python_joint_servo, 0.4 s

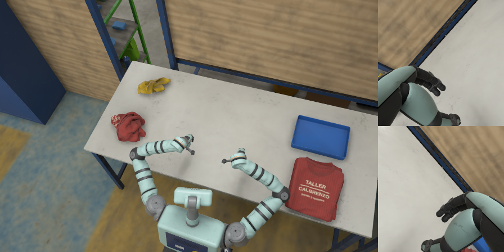R joints 102 58 -42 112 127 -138 120, 511 -124 1101, -1 0 -100, 100 2 -1, 44, tips 13 11 105, 18 68 106, 3 68 105. L joints 99 67 -40 115 127 -133 115, 505 175 1102, 0 0 -100, -100 -2 0, 44, tips 13 -11 104, 18 -68 105, 3 -68 105. Torso joints 156. Base. Camera -297 -296 2877, 45 25 -86, 35 -93 -9
right.servo_j([1.781, 1.010, -0.728, 1.956, 2.209, -2.401, 2.102])
right.gripper.move(0.044)
right.move_thumb(0.013, 0.011, 0.105)
right.move_index(0.018, 0.068, 0.106)
right.move_middle(0.003, 0.068, 0.105)
left.servo_j([1.736, 1.173, -0.701, 2.014, 2.210, -2.320, 2.010])
left.gripper.move(0.044)
left.move_thumb(0.013, -0.011, 0.104)
left.move_index(0.018, -0.068, 0.105)
left.move_middle(0.003, -0.068, 0.105)
torso.move(0.156)
base.move(0.000, 0.000, 0.000)

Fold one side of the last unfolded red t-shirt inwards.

right.servo_j([1.779, 1.012, -0.726, 1.956, 2.208, -2.400, 2.100])
right.move_index(0.018, 0.067, 0.106)
right.move_middle(0.003, 0.067, 0.105)
left.servo_j([1.739, 1.171, -0.703, 2.013, 2.211, -2.321, 2.012])
left.move_thumb(0.013, -0.012, 0.105)
left.move_index(0.018, -0.067, 0.106)
left.move_middle(0.003, -0.067, 0.105)
base.move(0.013, 0.124, 0.003)
